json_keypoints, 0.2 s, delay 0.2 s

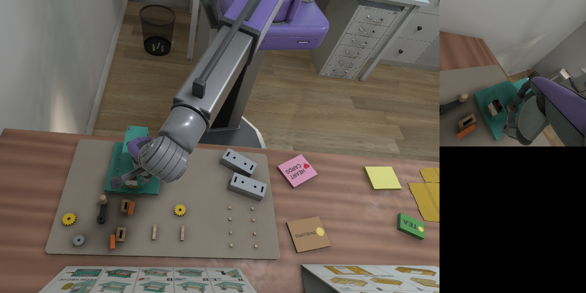R 503 -449 112, 1 -1 -100, -97 -23 -1, 2, tips 16 31 104, 18 64 105, 7 32 69, -8 29 65, -17 31 57. Base. Camera 885 -458 766, -52 28 -81, 23 96 18
{"arm": {"points": [501.7, -448.2, 232.0, 514.0, -446.6, 112.1, 492.2, -451.8, 111.9], "thumb": [16.2, 30.6, 104.1], "index": [18.0, 63.8, 104.9], "middle": [6.7, 32.3, 69.4], "ring": [-7.8, 28.7, 64.5], "little": [-16.9, 30.8, 56.8]}, "base": [0.0, 0.0, 0.000]}

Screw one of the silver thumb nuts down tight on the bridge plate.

{"arm": {"points": [504.0, -450.8, 232.3, 513.6, -449.9, 112.2, 493.6, -451.2, 112.3], "thumb": [18.4, 36.8, 101.4], "index": [19.1, 56.9, 101.4], "middle": [6.7, 32.4, 69.4], "ring": [-8.0, 29.0, 63.0], "little": [-16.4, 30.8, 57.6]}, "base": [0.2, -0.2, 0.000]}
